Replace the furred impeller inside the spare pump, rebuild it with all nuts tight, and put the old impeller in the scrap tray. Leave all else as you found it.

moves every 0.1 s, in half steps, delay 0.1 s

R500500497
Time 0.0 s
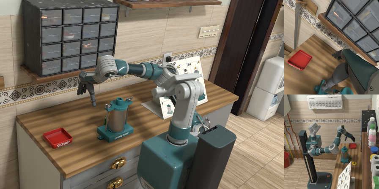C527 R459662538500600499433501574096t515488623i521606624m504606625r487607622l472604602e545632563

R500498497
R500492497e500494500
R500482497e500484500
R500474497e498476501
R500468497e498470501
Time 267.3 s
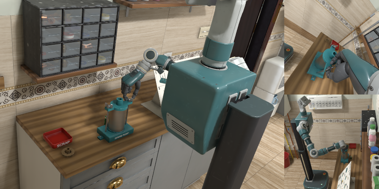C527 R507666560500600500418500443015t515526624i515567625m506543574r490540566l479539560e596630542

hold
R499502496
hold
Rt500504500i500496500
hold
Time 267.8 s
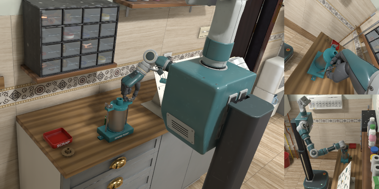C527 R507668560500600500418500443014t515526624i515567625m506543574r490540566l479539560e596631541

Rt500504500i500496500
Rt500504500i500496500
Rt500499500i500496500
Ri500496500
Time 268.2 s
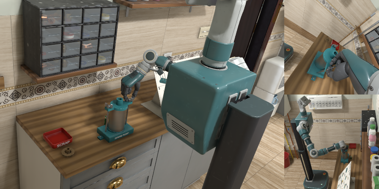C527 R507668560500600500418500443008t515530624i515563625m506543574r490540566l479539560e596631541

Ri501495500
Ri501495500
Ri500495500
Rt500503500i500497499
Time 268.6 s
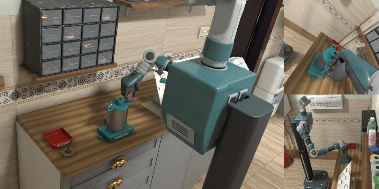C527 R506668560500600500418500443008t515528624i516559626m506543574r490540566l479539560e596631541

Rt501510498i501491497m500500498r500500498l500500498
R502500499t502516496i503485494m500500497r500500497l501500497
Rt502517495i503484493m500500497
Rt501517495i503482493m500500497r500500497l501501497
Rm500500497r500500497
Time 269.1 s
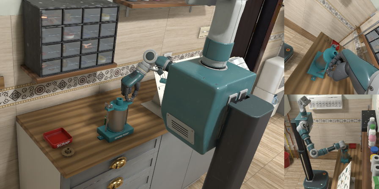C527 R507668560500600500418500443004t515531624i517557625m506543571r490540563l479539557e596631541

Ri503483494m500500497l500500498
Rt502516495m500500497r500500497l500500498
R500500497501504502500
R500500497501526502500i502483493m500500497r499501497l500501498
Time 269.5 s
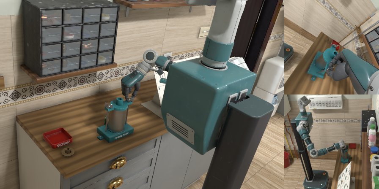C527 R507668560500600500418500443004t515531624i517557626m506544568r491540560l479540554e596631541

R500500497500552500500t501513496i501486494m500500497l500501498
R500500497500568500500t502515495i501484493
R502500499501570502500t504516495m500501498r500501499l500501499
R500500500503562500500t506516495l500501499
